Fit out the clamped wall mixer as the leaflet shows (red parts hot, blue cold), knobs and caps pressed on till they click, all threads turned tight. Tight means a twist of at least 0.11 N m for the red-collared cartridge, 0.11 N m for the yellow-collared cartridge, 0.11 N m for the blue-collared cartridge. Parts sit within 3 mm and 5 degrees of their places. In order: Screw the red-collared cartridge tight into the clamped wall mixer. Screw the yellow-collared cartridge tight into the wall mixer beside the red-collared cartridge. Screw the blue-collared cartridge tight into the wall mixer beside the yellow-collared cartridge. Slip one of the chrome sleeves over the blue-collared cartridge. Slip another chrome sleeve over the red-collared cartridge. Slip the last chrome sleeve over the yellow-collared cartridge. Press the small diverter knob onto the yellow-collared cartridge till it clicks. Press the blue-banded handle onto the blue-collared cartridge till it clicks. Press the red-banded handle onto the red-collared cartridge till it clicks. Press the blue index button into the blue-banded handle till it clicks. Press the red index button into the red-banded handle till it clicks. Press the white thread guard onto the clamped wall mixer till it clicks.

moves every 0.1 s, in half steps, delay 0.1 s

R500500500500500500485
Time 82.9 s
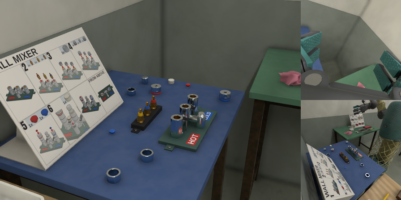C526 R597525514461531587586479546112e700427504

R482514496495498495500
R452534495486494489474
R428552494481492484500
R418562492477490481482
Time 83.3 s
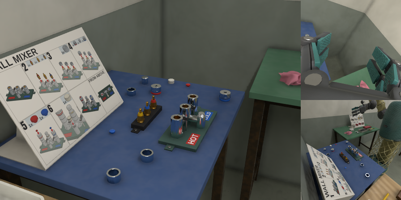C526 R588532513461541582583477551083e693431507

R416564490475488481500
R418564490473488482481
R418566490473490482500
R416566490475488481482
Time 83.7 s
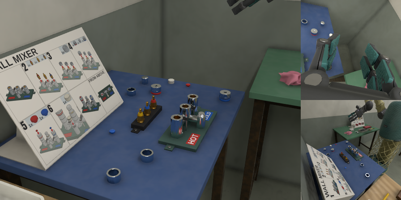C526 R570547511463561570576476561053e678439514

R414566489475488481500
R416564490473488480490
R416564490473488482500
R416566491473488482500
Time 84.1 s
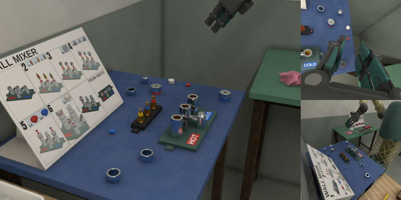C526 R552561509468578554567478571031e663452519

R416566490475488481500
R416566490475488481500
R416564490473488482500
R418566490473490482500
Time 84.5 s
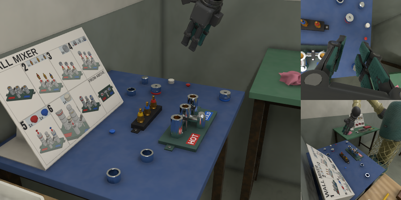C526 R533576507478591535558483580031e647469524

R418566490475490483500
R416566490475488483500
R416564490475488483500
R418564490475490483500
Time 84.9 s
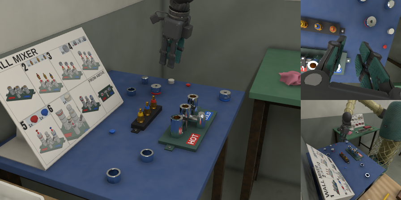C526 R515590505490598515549492587031e631491524

R427560489477490483500
R436554491482490486500
R458534494487494493500
R484514497
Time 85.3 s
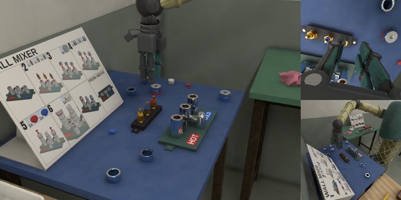C526 R502602503500600500543500590031e617511518

hold
hold
hold
hold
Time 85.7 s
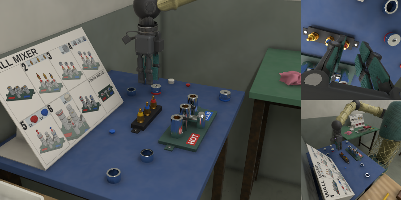C526 R501602503500600500543500590031e617512518

R508514489500500498500
R518530479
R519538475
R514534482
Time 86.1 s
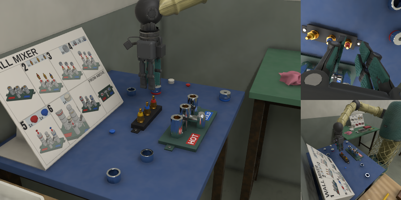C526 R504607500500600500543500590031e617513519

R508520489
hold
hold
hold
R500526498
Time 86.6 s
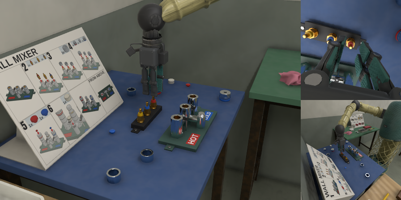C526 R505610498500600500543500590031e617513519

R502552498
R502558500
R500544500
R500522500
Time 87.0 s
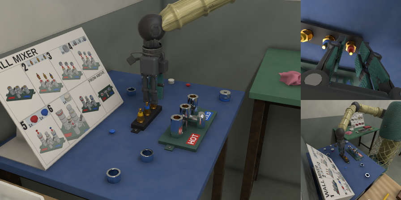C526 R505620498501600500543500590031e616519519

hold
hold
R500500498500500500497
hold
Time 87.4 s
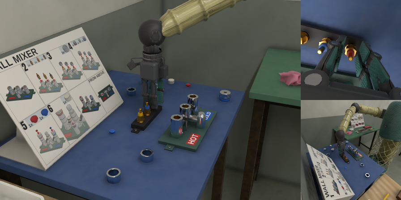C526 R505621498501600500543500590031e616520519

R500500500500500500469
R500500500
hold
hold
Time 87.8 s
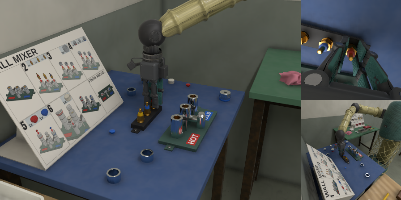C526 R505622498501600500543500590019e616520519

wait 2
R500464498500496500500
R501426494500488500500
R507404483500478500500
R514406468500468500500
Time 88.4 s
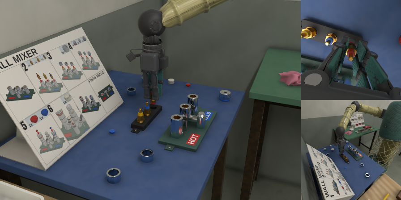C526 R506609497500600500535500594019e618513520

R518414451500464500500
R525426436500462498500
R529438424500462498500
R533450415498464498500
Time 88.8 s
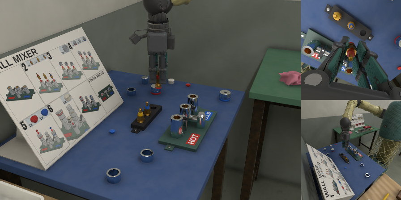C526 R511592483500600501507499600019e622501519

R536468409498464498500
R537486407498462498500
R536518413498462500500
R529546426500464500500
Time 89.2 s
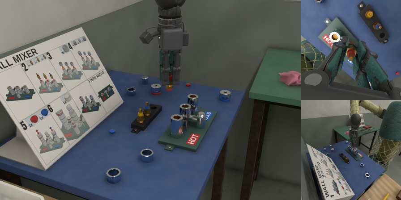C526 R519589464500600500479500598019e622497517

R518566453500470500500
R509566477498476498500
R503540495498486500500
R502512500
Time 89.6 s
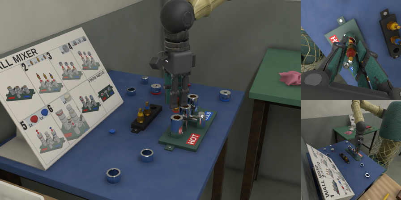C526 R521601457501600500461500592019e619504517

hold
hold
R500500500
R502504498
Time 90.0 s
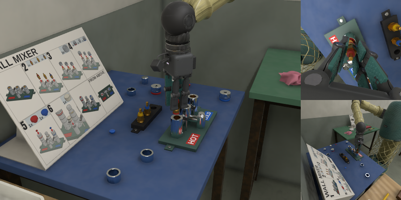C526 R522601457500600500461500592019e619504517

R507506495
R505508497
R500508500
R500510500
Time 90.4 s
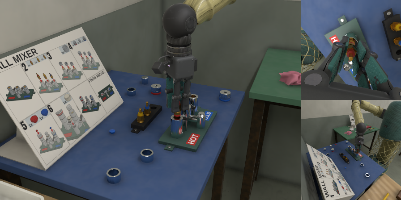C526 R523603457500600500461500592019e619504517

R500510498
R500510498
R500512500
R500512500
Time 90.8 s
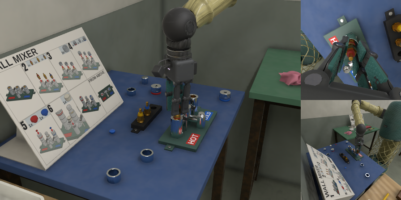C526 R522606456500600500461500592019e618506517

R500510500
R500510500
R500510500
R502508502
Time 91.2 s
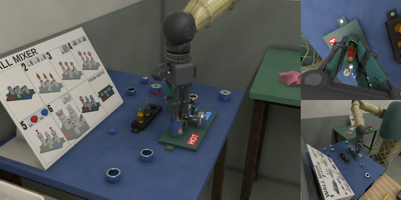C526 R522608456500600500461500592019e618507517

hold
hold
R502504500500542498500
R500504500502584500500
R500504500502596500500e494466476
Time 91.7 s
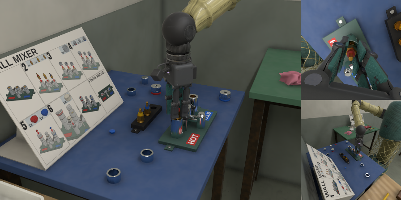C526 R522608456500600500482500598019e617504515

R500502500502598500500
R500502500502600500500
R500500500502598500500
R500500500502598500500
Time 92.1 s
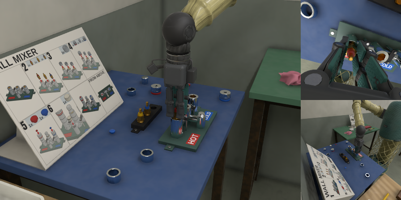C526 R522608456500600499554500584019e617497511

R500500500502598500500
R500500500502598498500
R500500500502598498500
R500500500502598500500
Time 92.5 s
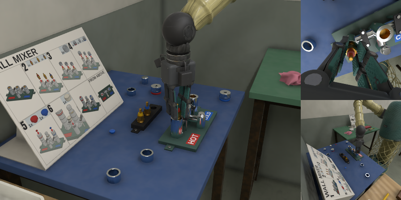C526 R522608456500600500597500524019e616490504

R500500500502598498500e494460456
R500500500502598498500
R500500500502590500500
R500500500502556500500
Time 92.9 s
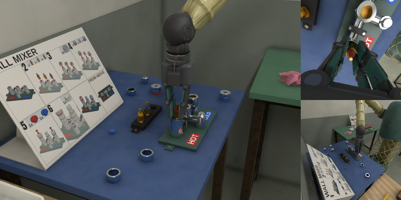C526 R522608456500600499588500452019e614483496

hold
R500500500502502498500
hold
hold
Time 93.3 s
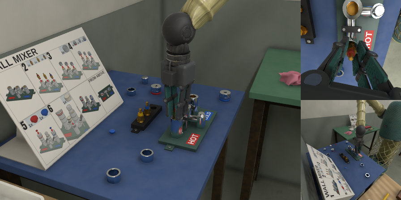C526 R522608456501600500579499438019e614482494

R500500500500498500512
R500500500500490500500
R500500500500454500500
R500500500500414500500
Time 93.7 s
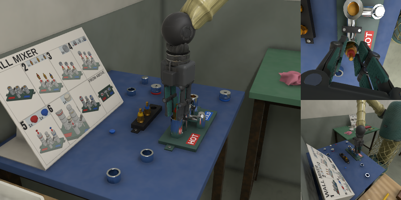C526 R522608456501600500583499445031e614484497

R502500502500396500500
R502500502500394500500
R500500498500394500500
R498502498500392500500
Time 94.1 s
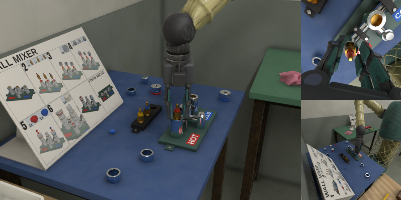C526 R523608457500600500598500520031e616492506

R500502500498392500500
R500500500498394498500e503534525
R500500500500396500500
R500500498500398500500
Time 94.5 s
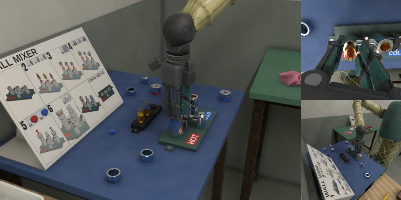C526 R522608456501600500552500585031e617500512

R500500498500398500500
R500500502498398500500
R500500500498398498500
R500500498500400500500
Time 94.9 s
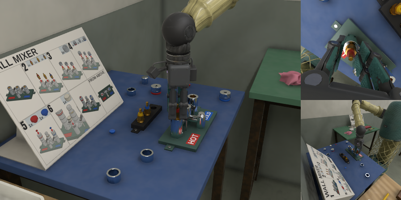C526 R522608457501600500477500597031e617507516

R500500498500400500500
R500500500500398500500
R500500500498398500500
R502502500498398498500
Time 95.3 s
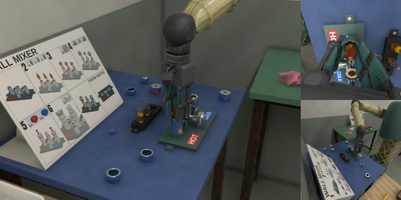C526 R522608456500600500415500553031e618512519

R500500500500398498500
R500500498500398500500
R500500498498400500500
R500500500500400500500
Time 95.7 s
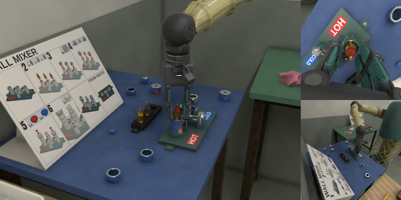C526 R522608456500600500403500477031e618517521

R500500500500398500500
R500500498498398500500
R500500500500398500500
R500500500500398500500
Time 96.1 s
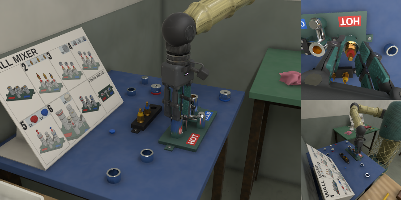C526 R522608456500600500447500415031e619521523

R500500498500398498500
R500500500500398498500
R500500500500406500500
R500500500500442500500
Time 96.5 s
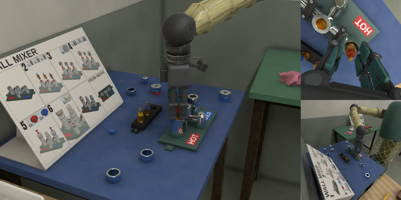C526 R522608456501600500521500402031e619524524

hold
R500500498500498500500
hold
R500500500500500500469
